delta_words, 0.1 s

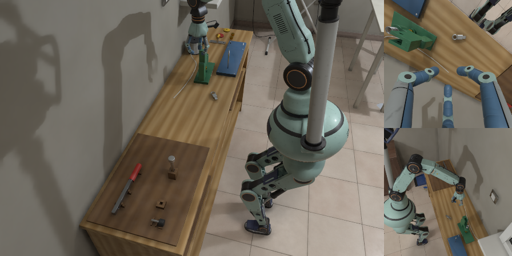R 16 756 1316, 0 100 0, -23 0 -97, 41, tips 0 -29 147, 25 14 147, -25 14 146. Base. Camera 1018, -1 70 72, 100 2 0

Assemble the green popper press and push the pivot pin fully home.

R left 11 down 4 near 54 tipaway 0t500499500i501501500m500500500 B500500500
